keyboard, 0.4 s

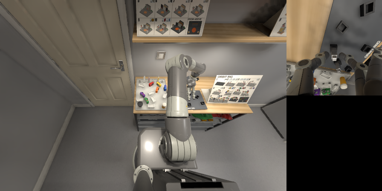R 429 816 596, -11 99 -10, 32 -6 -95, 29, tips 0 -28 175, 30 121 160, 0 25 178, -30 123 159. Base. Camera 895, 0 84 55, 100 0 0

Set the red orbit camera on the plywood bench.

> a6 r25 w2 q2 x1 index 0 2 -1 ring 0 2 -1
